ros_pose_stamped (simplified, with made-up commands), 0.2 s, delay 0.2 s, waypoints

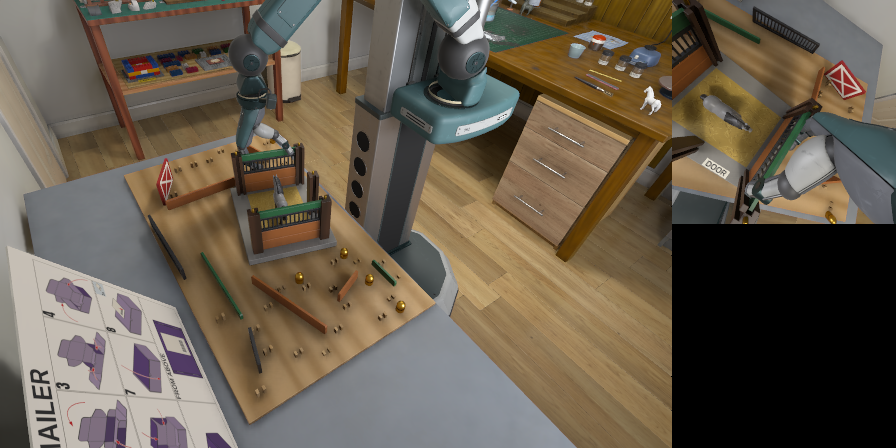R -49 -451 106, 21 56 -80, -28 -75 -60, 72, tips 31 4 124, 21 90 125, 6 90 125. Base. Camera 651 -785 653, -56 43 -70, 56 83 6
pose: {position: {x: -0.0487, y: -0.4506, z: 0.1055}, orientation: {x: -0.933, y: 0.169, z: -0.056, w: 0.312}}
gripper: {position: 0.0716}
thumb: {thumb_x: 0.0311, thumb_y: 0.0036, thumb_z: 0.1244}
index: {index_x: 0.0211, index_y: 0.0902, index_z: 0.1250}
middle: {middle_x: 0.0064, middle_y: 0.0902, middle_z: 0.1252}
base: {forward: 0.0000, left: 0.0000, turn_left: 0.000}

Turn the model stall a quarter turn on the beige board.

pose: {position: {x: -0.0638, y: -0.4728, z: 0.1044}, orientation: {x: -0.947, y: 0.041, z: -0.014, w: 0.317}}
gripper: {position: 0.0718}
thumb: {thumb_x: 0.0153, thumb_y: 0.0033, thumb_z: 0.1248}
index: {index_x: 0.0237, index_y: 0.0897, index_z: 0.1252}
middle: {middle_x: 0.0064, middle_y: 0.0904, middle_z: 0.1252}
